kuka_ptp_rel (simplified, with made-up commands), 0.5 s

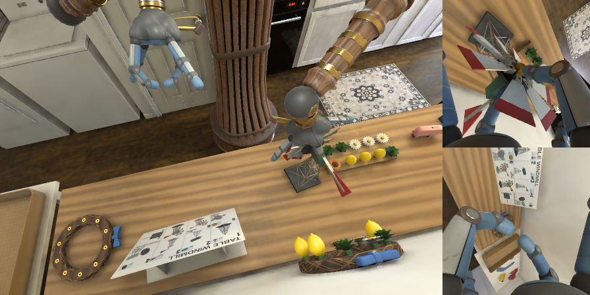R joints 78 81 -70 140 59 -99 102, 606 -400 1350, 62 -19 -76, 45 -70 54, 17, tips 0 -19 163, 146 0 158, 0 18 163, -146 0 157. L joints 5 100 -125 74 101 -81 71, 740 52 1076, -3 39 -92, -99 -12 -2, 37, tips 0 28 179, 146 0 158, 0 -28 179, -143 0 160. Torso joints 502. Base. Camera 1043 -287 1754, -47 2 -88, 20 97 -9

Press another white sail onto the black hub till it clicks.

R: PTP_REL {A1 0.08, A2 -0.05, A3 -0.03, A4 -0.07, A5 -0.02, A6 0.09, A7 -0.11}
R: GRIP(18.1)
L: PTP_REL {A1 -0.52, A2 -0.42, A3 -0.05, A4 -1.17, A5 0.44, A6 -0.70, A7 -0.26}
L: GRIP(14.6)
L: SET_thumb({thumb_x 0.0, thumb_y -13.5, thumb_z 0.0})
L: SET_middle({middle_x 0.0, middle_y 12.1, middle_z 0.3})
L: SET_ring({ring_x 1.3, ring_y 0.0, ring_z 1.2})
